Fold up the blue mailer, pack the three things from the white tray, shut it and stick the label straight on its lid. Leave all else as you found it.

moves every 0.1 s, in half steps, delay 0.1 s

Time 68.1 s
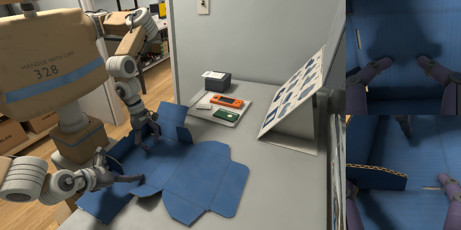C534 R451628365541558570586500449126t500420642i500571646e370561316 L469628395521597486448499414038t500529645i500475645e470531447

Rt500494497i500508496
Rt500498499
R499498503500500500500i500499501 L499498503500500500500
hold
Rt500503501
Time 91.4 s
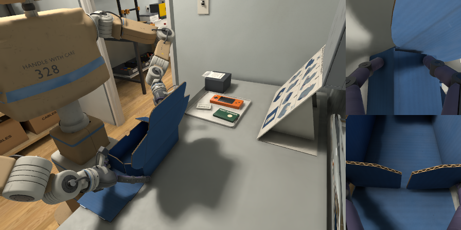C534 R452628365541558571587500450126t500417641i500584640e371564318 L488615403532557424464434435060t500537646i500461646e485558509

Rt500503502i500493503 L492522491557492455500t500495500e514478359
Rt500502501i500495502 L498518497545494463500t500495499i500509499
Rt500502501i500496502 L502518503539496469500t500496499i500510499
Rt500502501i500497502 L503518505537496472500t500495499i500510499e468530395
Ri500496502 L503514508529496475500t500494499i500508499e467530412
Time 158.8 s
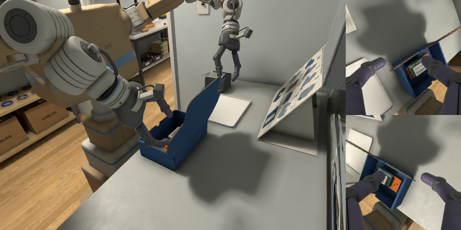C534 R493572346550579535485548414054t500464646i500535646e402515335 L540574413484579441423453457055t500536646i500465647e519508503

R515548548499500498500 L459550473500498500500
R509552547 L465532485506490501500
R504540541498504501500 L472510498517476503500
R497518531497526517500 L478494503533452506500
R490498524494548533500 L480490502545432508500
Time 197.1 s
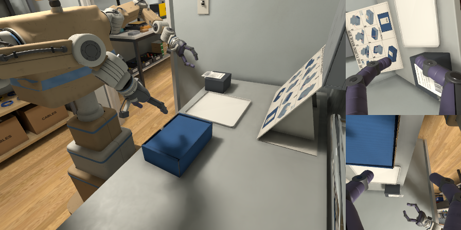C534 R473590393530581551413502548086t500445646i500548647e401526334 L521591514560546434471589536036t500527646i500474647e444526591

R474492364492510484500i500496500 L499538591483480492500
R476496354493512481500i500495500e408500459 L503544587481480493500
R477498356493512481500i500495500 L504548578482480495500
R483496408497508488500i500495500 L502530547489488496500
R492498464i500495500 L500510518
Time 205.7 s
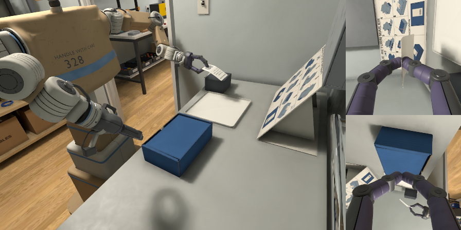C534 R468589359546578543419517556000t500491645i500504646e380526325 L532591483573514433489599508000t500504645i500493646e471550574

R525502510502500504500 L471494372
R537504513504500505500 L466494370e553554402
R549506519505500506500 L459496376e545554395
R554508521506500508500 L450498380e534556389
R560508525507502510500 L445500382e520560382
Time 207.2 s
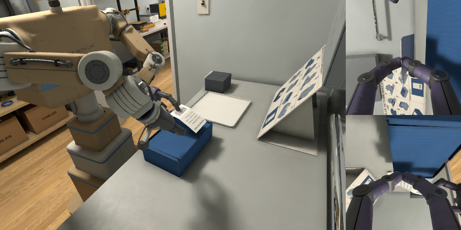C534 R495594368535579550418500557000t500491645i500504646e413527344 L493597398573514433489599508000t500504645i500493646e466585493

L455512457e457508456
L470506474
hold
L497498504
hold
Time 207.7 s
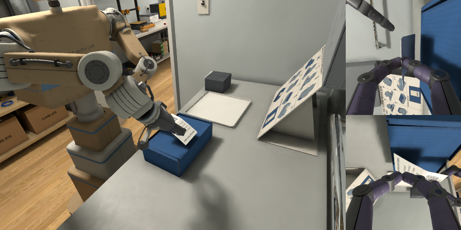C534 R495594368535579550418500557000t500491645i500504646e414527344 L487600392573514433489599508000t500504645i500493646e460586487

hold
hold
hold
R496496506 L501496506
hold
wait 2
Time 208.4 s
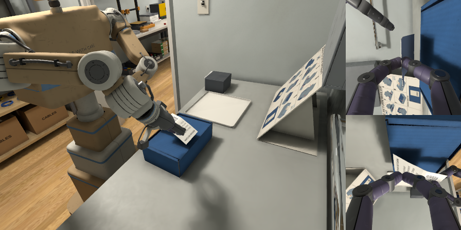C534 R494594369535579550418500557000t500491645i500504646e413527344 L487599392573514433489599508000t500504645i500493646e460586488

L497506504502500504500
R498498505 L497514504505500506500
R501500513 L496516506510500513500
R507502523 L496516506513500518500
R513508538 L494514505516500524500
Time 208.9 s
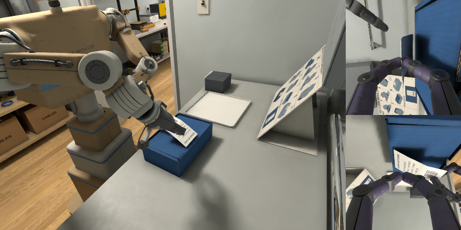C534 R495594370535579550418500557000t500491645i500504646e414528345 L487603392571522434482597513000t500504645i500493646e460586489

R517512550 L494514505517500527500
R514518553 L492512506520500528500
R506526550 L493512508520500528500
R491546542 L493510508521500530500
R480560532 L494510507521500530500
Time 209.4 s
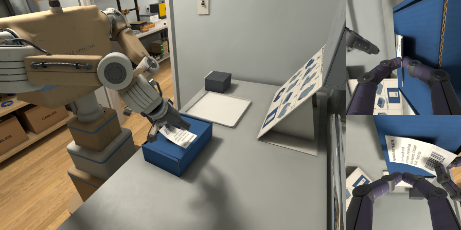C534 R498600381535579550418500557000t500491645i500504646e417533348 L485608393563549440459587528000t500504645i500493646e460588490

R481556520 L495506504514500520500
R489542510
R495526504
R497518504
R495518503t500510496i500483492
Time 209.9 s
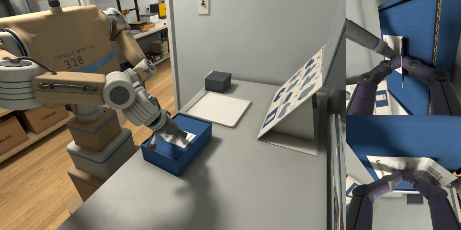C534 R496610385536578551418501557000t500492644i500505645e416539347 L485610394557561444450579535000t500504645i500493646e457589489

Rt500519490i500471482
Rt500524487i500465476
R495518503
hold
Rt500523487
Ri500465476 Le504500503
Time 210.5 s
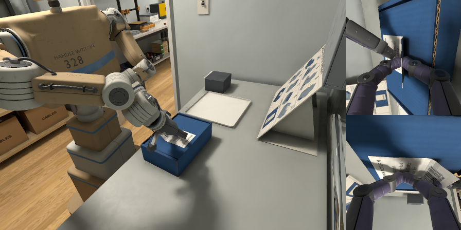C534 R496611385537578551418501557000t500494644i500503645e416539347 L485610394557561444450579535000t500503645i500493646e456589489

Le519492509
Le535482512
Le539476513
L499498503501502502500e536478510
Le531478505
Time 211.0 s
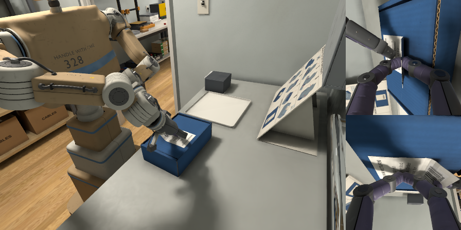C534 R496611385537578551418501557000t500494644i500503645e416539347 L485610394557560444450579535000t500503645i500493646e465584492

Le527476501
Le522474494
Le520472491
Le520468486
Le517466481
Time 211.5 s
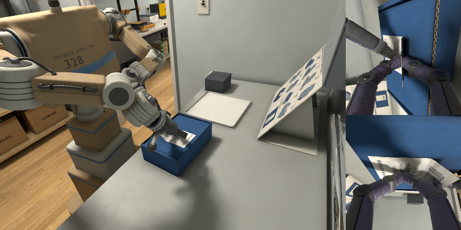C534 R496611385537578551418501557000t500494644i500503645e416539347 L485610394556560444450579535000t500503645i500493646e472576490

Le516460477
Le514454473
L499496503502500504500t500483490i500527483e516448473
L505492502502508519500t500494497i500510496e515468495
L510486502504520538500t500501500i500499500e520484519
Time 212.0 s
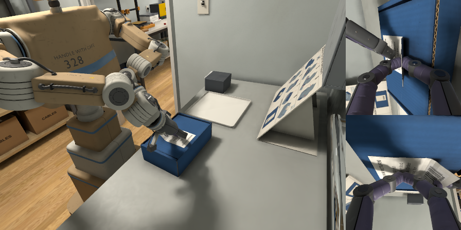C534 R496611385537578551418501557000t500494644i500503645e416539347 L485610394555561443449579536000t500504645i500493646e477565486

L512490503504526556500t500503500i500497500e523490531
L512494503502528565500t500505500i500495500
L514498502500526571500t500514500i500488500
L516498501496524572500t500516501i500491501
L512498503495518564500t500514500
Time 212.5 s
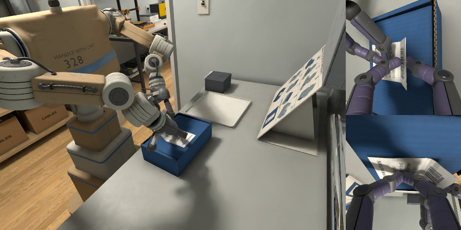C534 R496611385537578551418501557000t500494644i500503645e416539347 L486609393503578437426544551011t500514646i500486645e481561490

L506498504494512554500t500510500i500494502
L497496508497506530500i500492503
L492494511i500490503
L486494513i500488504
L484494514t500505501i500489502
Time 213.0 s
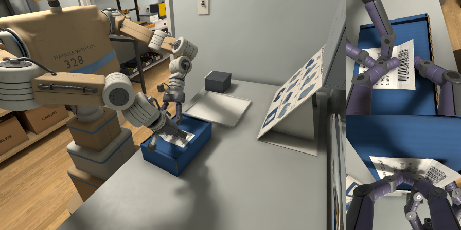C534 R496611385536578551418501557000t500494644i500504645e416539346 L486610394474572436420521556020t500520645i500484646e481558488

L487494510i500491502
Rt500523487 Lt500500501i500496500
Lt500495501i500502500
L500498500t500495500
Li500504500
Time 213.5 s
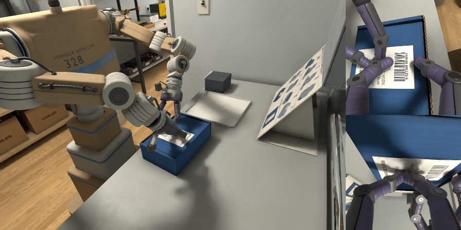C534 R496611385536578551418501557000t500494644i500504645e416539347 L484609395474572436420521556027t500522646i500478647e481559489

Li500503499
Lt500499500
L500500500
hold
L498498501
hold
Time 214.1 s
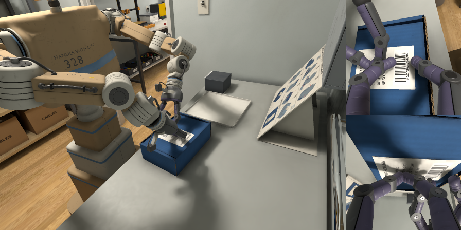C534 R496611385536578551418501557000t500494644i500504645e416539347 L484609395474572436420521556021t500519646i500481646e481559489

hold
R495498503 L498480514t500512500i500488500
R497482499499502503500 L498462529t500524500i500476500
R513478490501504502500 L509450551496500495500t500529500i500470500
R525486482500506500500 L522450571492502488500e531498576
R519510489 L542452593489504481500e536492600
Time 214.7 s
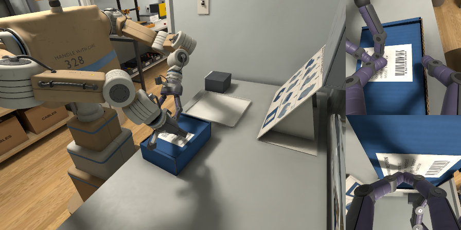C534 R498608383536578550419500558000t500494644i500504646e418537348 L486602402476571434420524555071t500545647i500457647e486560500

R507526497 L557456608488506479500e534480614
R499522503 L567460605493504486500e529462604
R494510501 L573462594499502494500e523442577
R491496504 L582468581507500501500e519424546
R485482509 L592468574512498503500e517410518
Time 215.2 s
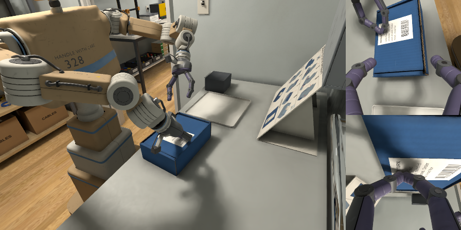C534 R500611382537578550420500559000t500494644i500504646e418539349 L503592427484570431425537555084t500550646i500450647e493549524

R472478520 L593474562518498505500e512398479
R457484527t500522487i500466476 L594474555521496508500e505390436
R445494537t500523487i500464475 L566478537515496504500e497422437
R438498542 L527486514
R446496541 L499498503
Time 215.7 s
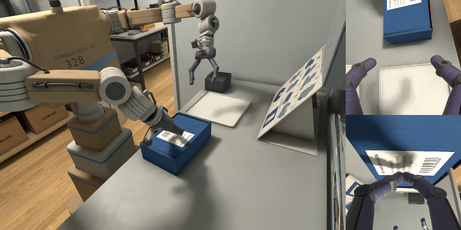C534 R491608388537579549420501560000t500494644i500504646e410538341 L525586441481578440423526558084t500550646i500450647e494529517

R457498531t500523486
R475516518
R490528507t500518490i500471481
Rt500512494i500479488
R498498501t500505497i500489494
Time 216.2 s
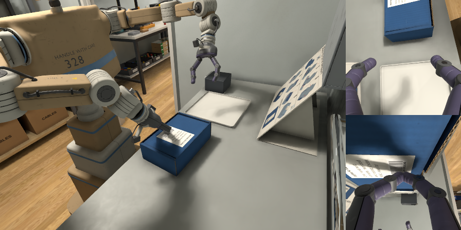C534 R484611394537578550420500559000t500494645i500504646e408541339 L525586441482578440423526558084t500550646i500450647e494529516

Rt500499500i500498499 L496498502
Rt500499499
Rt500499499
hold
Rt500502499i500496498
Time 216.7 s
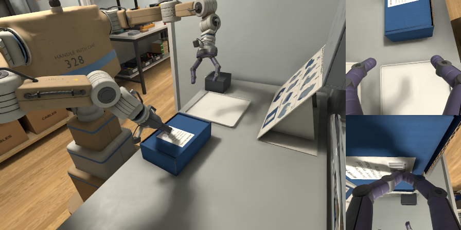C534 R484611394537579550420500559000t500490644i500505646e408541339 L525586441482578440423526558084t500550646i500450647e494529516

R497502499t500510496i500485492 L494496501
R496510497500502500500t500517492i500476485 L492496502
R496512497t500520490i500473482 L490498502
Rt500521489i500470480
Rt500523487i500467476 L496498500
R493512499t500523487i500466476
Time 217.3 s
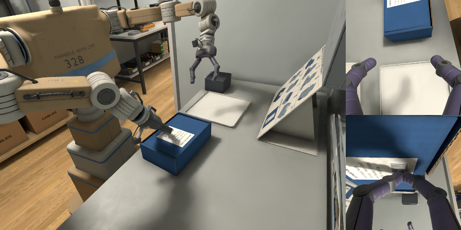C534 R484611394538578550420501560000t500493644i500503645e408541339 L524586441482578440423526558084t500550646i500450647e494529517

Rt500523487
Rt500524487i500465476
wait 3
Ri500465475 L494496501
hold
hold
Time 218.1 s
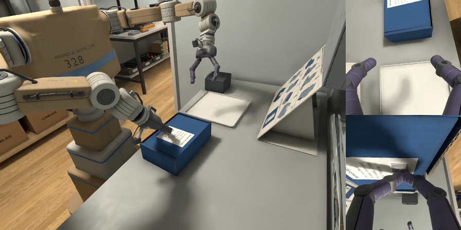C534 R484611394538578550420501560000t500494644i500503646e407541339 L524586441482578440423526558084t500550646i500450647e494529517

R493508499
R493482499t500516491i500472482
R493454499t500491501i500502498
R493436494498500501500t500467503i500533502
R488436488497500499500t500461502i500542502
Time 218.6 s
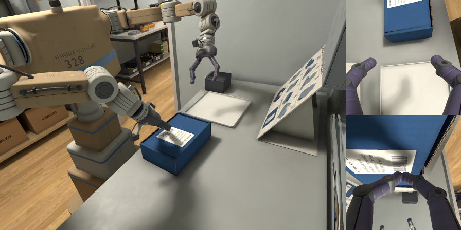C534 R484604393537579549420500560008t500483646i500508645e407537338 L524586440482578440423526558084t500550646i500450647e494529517

R479442474495500498500t500467500i500542501
R471446458494500496500t500483499
R462448443491498495500
R454452431489498496500t500497500
R446456417487500495500
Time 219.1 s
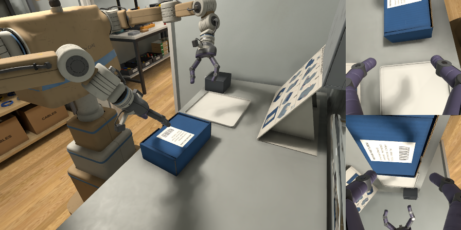C534 R476591380540581543420508560083t500450646i500549646e396529331 L524586441482578440423526558084t500550646i500450647e494529517

R438462405486500493500
R429468392483500492500e408478468
R430474394483500492500
R452484430487500495500
R480494476
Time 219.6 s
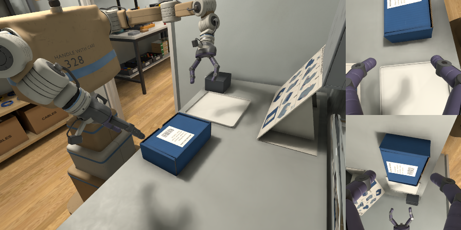C534 R460584355546583532422521559084t500449646i500550646e374525324 L524586440482578440423526558084t500550646i500450647e494529517

R497498499498500501500
hold
R499498503
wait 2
R501498502
hold
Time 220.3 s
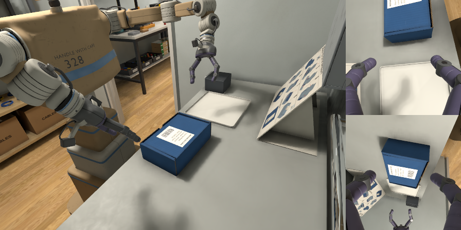C534 R460584355546583532422521559084t500449646i500550646e374525324 L524586440482578440423526558084t500550646i500450647e494529517

hold
hold
hold
hold
hold
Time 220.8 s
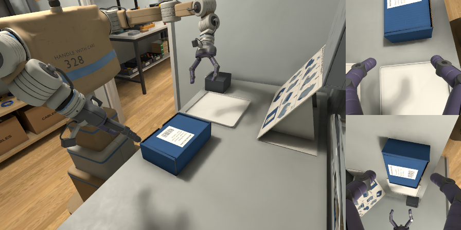C534 R460584355546583532422521559084t500449646i500550646e374525324 L524586440482578440423526558084t500550646i500450647e494529517

hold
hold
hold
hold
hold
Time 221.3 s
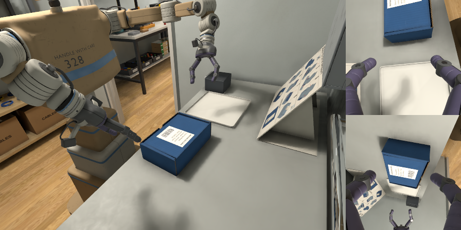C534 R460584355546583532422521559084t500449646i500550646e374525324 L524586440482578440423526558084t500550646i500450647e494529517

done
